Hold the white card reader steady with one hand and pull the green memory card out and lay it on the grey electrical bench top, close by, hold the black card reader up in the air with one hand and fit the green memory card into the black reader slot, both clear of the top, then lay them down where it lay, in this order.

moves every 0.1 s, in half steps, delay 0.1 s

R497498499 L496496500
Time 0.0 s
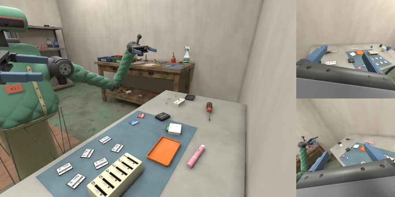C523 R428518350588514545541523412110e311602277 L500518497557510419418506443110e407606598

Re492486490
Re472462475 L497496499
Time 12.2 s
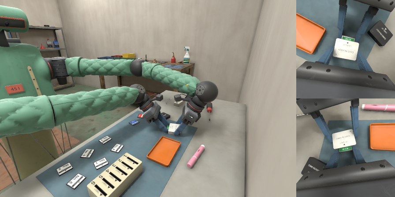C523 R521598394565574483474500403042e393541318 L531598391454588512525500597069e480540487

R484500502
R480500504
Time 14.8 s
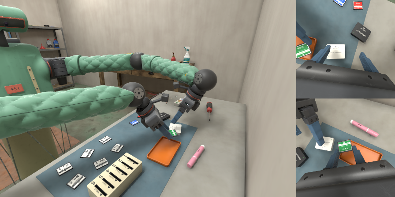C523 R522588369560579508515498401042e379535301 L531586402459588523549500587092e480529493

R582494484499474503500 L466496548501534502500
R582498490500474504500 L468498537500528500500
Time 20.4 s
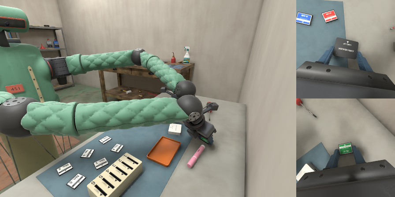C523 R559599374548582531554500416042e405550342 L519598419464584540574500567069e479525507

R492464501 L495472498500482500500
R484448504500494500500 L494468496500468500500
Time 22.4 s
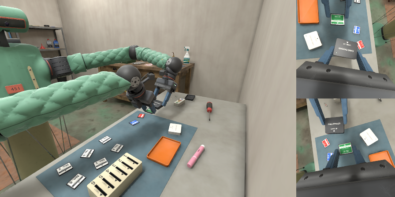C523 R499576398533582547583499444042e378542300 L511578422461584462430500572069e468521551

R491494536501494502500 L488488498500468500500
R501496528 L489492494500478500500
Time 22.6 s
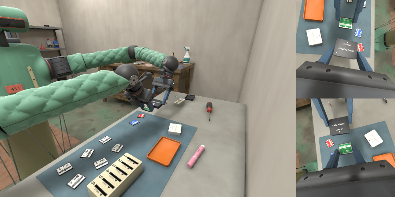C523 R498575402531582548584500446042e379542300 L510577422467584457421500562069e466521555

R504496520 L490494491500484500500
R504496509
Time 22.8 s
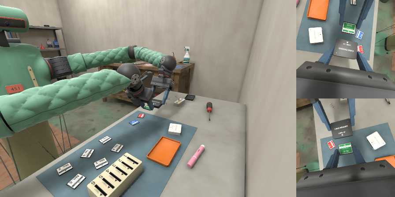C523 R498575405530582548584500447042e380542302 L509577421470584455417500556069e465521557

hold
hold
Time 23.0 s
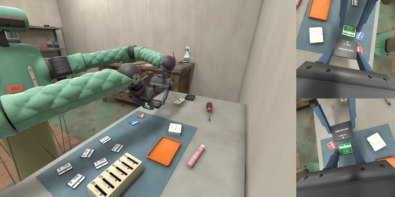C523 R499575406530582548585500447042e381542303 L508577421471584455416500554069e464521558

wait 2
R499496503499500498500 L497496499493500503500
R500496506498500496500 L497496499488500507500e505516496
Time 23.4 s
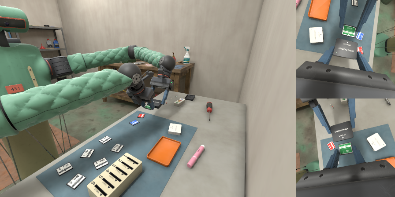C523 R499575406530582548585500447042e381542303 L508577421471584455416500554069e464521558

R501498508 L497496499485500510500
R501498508500498496500 L497494499485500510500
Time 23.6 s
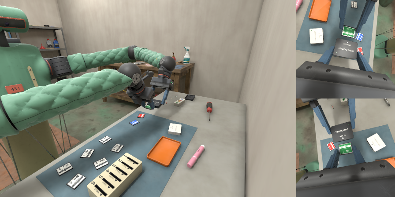C523 R499575406531582548585499447042e382542304 L508577421469581451416500554069e464522559

R500496506 L497496499485500510500
R500496504 L497496499487500510500
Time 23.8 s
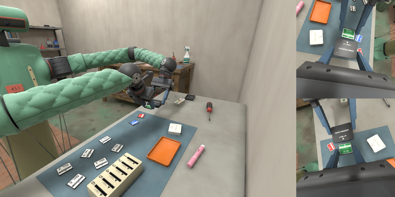C523 R500575407532582548585498447042e382542304 L509576421466578447416500554069e464524560

R499496503499500498500
hold
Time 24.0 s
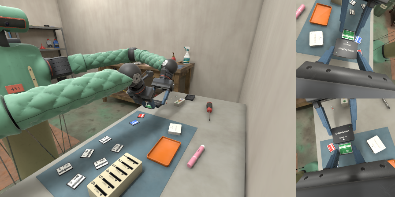C523 R500575408532581548585498447042e382542304 L509576421463573443416499554069e463526561

hold
hold
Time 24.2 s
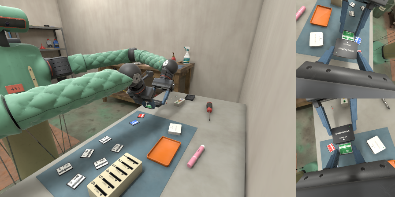C523 R500575408533581548585497447042e382542304 L509576421462573442416499554069e463526561

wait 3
R498496501
R499496503
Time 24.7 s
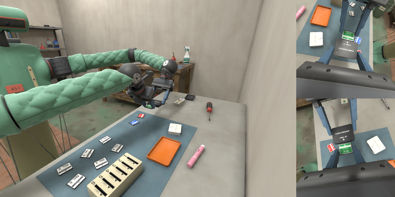C523 R500575408533581548585497447042e382542304 L509576421462573443416499554069e463526561

R500496504
R500496506
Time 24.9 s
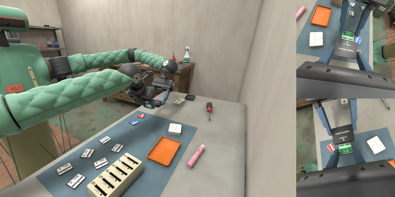C523 R500575408533581548585497447042e382542304 L509576421462573443416499554069e463526561

R502496506
R502496506
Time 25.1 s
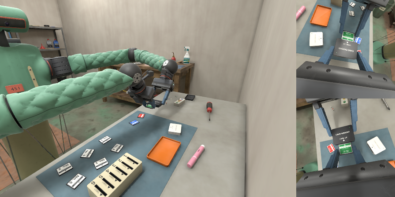C523 R501575409533581548585497447042e383542305 L509576421462573443416499554069e463526561

hold
hold
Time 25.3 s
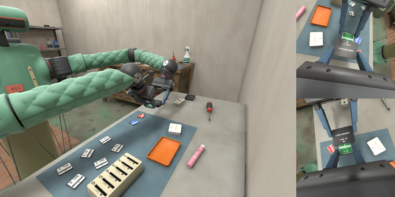C523 R501575409533581548585497447042e383542306 L509576421462573443416499554069e463526561

hold
hold
hold
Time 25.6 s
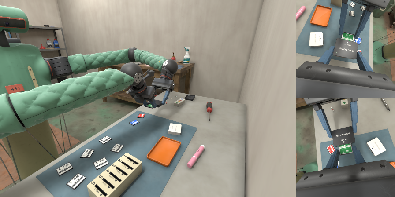C523 R501575410533581548585497447042e383542306 L509576421462573443416499554069e463526561

R500496504
R501496508
R505496511
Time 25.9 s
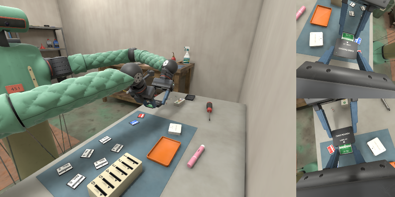C523 R501575410533581548585497447042e384542306 L509576421462573442416499554069e463526561

R504496509500500500510
hold
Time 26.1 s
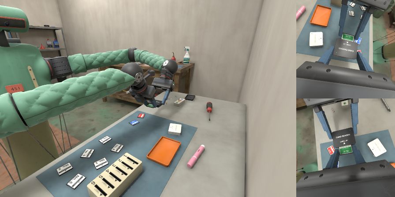C523 R502575411533581548585497447042e384542307 L509576421462573443416499554069e463526561

hold
hold
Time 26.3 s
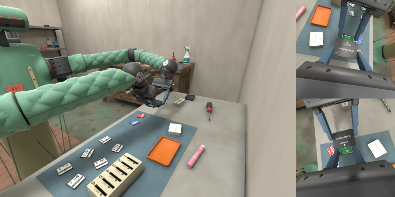C523 R503575412532582548585497447048e385542308 L509576421462573443416499554069e463526561

R495496498
R488500486
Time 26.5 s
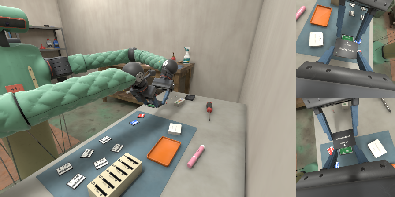C523 R503575412532582548585497447052e385542307 L509576421462573443416499554069e463526561

R481502473
R482508471
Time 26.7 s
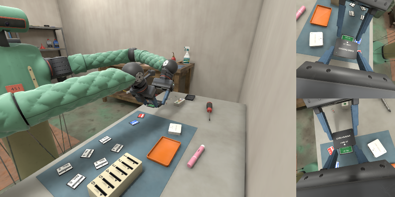C523 R502575411532582548585497447052e384542307 L509576421462573443416499554069e463526561

R487512477
R492510490
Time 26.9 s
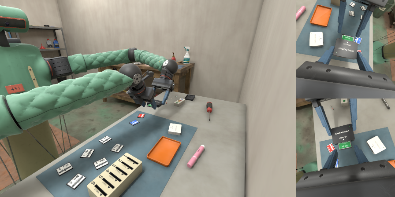C523 R500576407533581548585497447052e382543304 L509576421462573443416499554069e463526561

hold
hold
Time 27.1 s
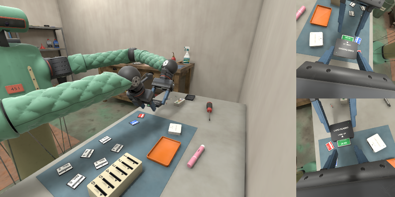C523 R499578406533581548585497447052e381544303 L509576421462573443416499554069e463526561

R497496499500500500474
hold
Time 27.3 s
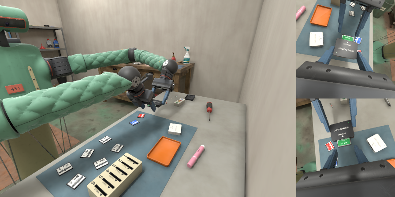C523 R500578406532582548585497447052e381544303 L509576421462573443416499554069e463526561

hold
hold
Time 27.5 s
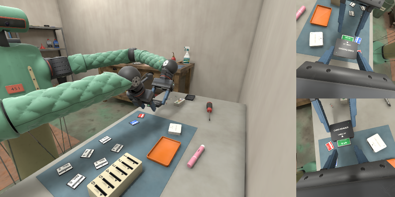C523 R500578406532582548585497447050e381544303 L509576421462573443416499554069e463526561

hold
hold
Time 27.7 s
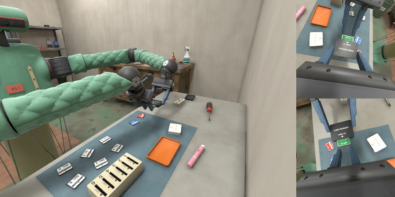C523 R500578406532582548585497447026e381544303 L509576421462573443416499554069e463526561

R497496503
R501496508
R505496511
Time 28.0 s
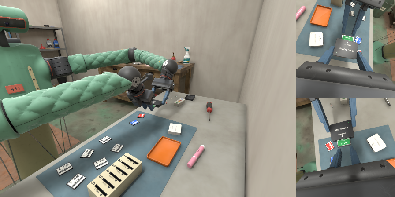C523 R500578406532582548585497447026e381544303 L509576421462573443416499554069e463526561

R505496513
R505496513
